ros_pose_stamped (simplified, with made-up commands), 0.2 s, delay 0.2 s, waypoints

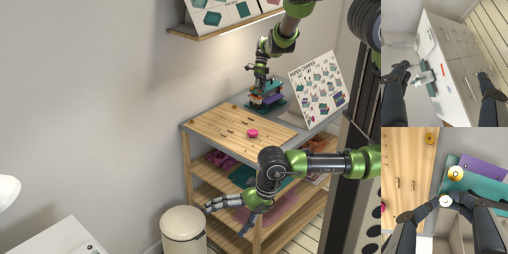R 60 -748 133, -3 -3 -100, -57 -82 5, 14, tips 0 -16 144, 12 16 145, -12 16 145. L 416 191 198, 76 -7 -65, -64 6 -76, 126, tips 0 75 145, 12 -74 147, -12 -74 147. Base. Camera 556 946 996, -6 -85 -52, -99 11 -6
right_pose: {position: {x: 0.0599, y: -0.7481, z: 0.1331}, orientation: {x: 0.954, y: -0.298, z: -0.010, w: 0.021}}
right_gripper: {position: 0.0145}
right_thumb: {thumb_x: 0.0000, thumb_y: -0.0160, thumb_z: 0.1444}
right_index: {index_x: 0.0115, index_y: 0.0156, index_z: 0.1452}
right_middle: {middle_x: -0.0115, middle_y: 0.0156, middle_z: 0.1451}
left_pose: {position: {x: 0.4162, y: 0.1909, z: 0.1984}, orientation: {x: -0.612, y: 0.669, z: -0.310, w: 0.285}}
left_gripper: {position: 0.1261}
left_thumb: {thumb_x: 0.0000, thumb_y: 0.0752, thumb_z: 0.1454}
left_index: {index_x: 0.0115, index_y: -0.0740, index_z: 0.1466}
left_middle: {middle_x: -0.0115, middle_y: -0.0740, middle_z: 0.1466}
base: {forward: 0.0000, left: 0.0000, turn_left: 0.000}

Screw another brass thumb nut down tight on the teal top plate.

right_pose: {position: {x: 0.0600, y: -0.7502, z: 0.1339}, orientation: {x: 0.710, y: -0.704, z: -0.017, w: 0.017}}
right_gripper: {position: 0.0000}
right_thumb: {thumb_x: 0.0000, thumb_y: -0.0027, thumb_z: 0.1383}
right_index: {index_x: 0.0115, index_y: 0.0067, index_z: 0.1420}
right_middle: {middle_x: -0.0115, middle_y: 0.0072, middle_z: 0.1420}
left_pose: {position: {x: 0.4163, y: 0.1908, z: 0.1984}, orientation: {x: -0.613, y: 0.669, z: -0.310, w: 0.282}}
left_index: {index_x: 0.0115, index_y: -0.0741, index_z: 0.1465}
left_middle: {middle_x: -0.0115, middle_y: -0.0741, middle_z: 0.1465}
base: {forward: 0.0001, left: 0.0000, turn_left: 0.000}
